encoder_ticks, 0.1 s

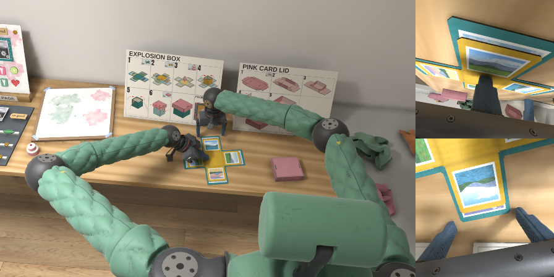R joints 85 -1 -107 56 95 -73 47, 913 180 22, 0 0 -100, -17 99 0, 98. L joints 76 54 -101 99 118 -36 -59, 780 196 18, 12 -71 -70, 99 17 0, 0. Torso joints 691. Base. Camera -249 225 1314, 66 -2 -75, 4 -100 6
3015,2041,828,2682,3130,1222,2578,98,2917,2663,899,3173,3396,1641,1373,0,691,0,0,2048

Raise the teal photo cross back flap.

3015,2041,829,2682,3130,1222,2578,98,2918,2660,893,3171,3389,1641,1379,0,691,0,0,2048
